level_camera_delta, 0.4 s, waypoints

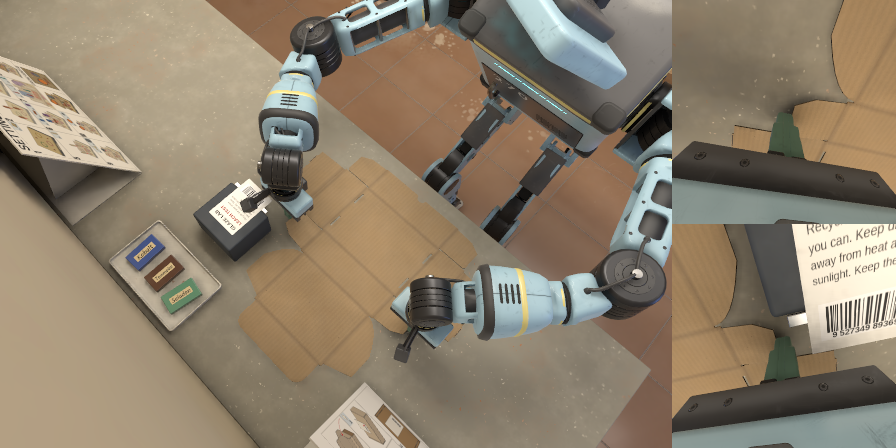R -92 1017 459, -1 100 1, -70 -1 71, 0. L 171 1017 199, 2 100 -1, -72 2 70, 0. Base. Camera 1039, 1 92 39, 100 -1 0

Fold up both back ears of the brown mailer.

R515469486499499499501 L486469515501501501500 B500500500
